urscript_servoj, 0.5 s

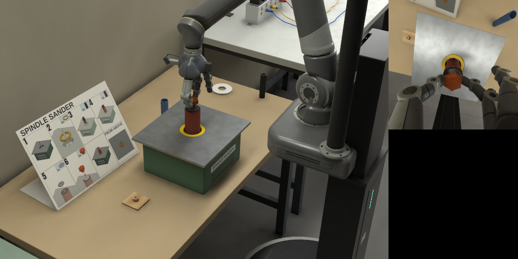R joints 10 11 23 122 -20 55 80, 481 79 1005, 1 1 -100, 18 -98 0, 30, tips 0 -28 175, 30 95 176, 0 25 178, -30 96 176. Torso joints 758. Base. Camera -483 1661 2119, 43 -71 -56, -86 -52 0
servoj([0.1810, 0.1923, 0.3932, 2.1302, -0.3494, 0.9618, 1.4022])
rq_move(204)
set_thumb([0.000, -0.028, 0.175])
set_index([0.030, 0.095, 0.176])
set_middle([0.000, 0.025, 0.178])
set_ring([-0.030, 0.096, 0.176])
set_torso([0.758])
set_base([0.000, 0.000, 0.0000])

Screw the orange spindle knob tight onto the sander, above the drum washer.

servoj([0.0459, 0.1829, 0.2534, 2.1273, -0.3283, 0.9683, 2.3555])
rq_move(229)
set_thumb([0.000, -0.006, 0.166])
set_index([0.030, 0.095, 0.177])
set_middle([0.000, -0.012, 0.161])
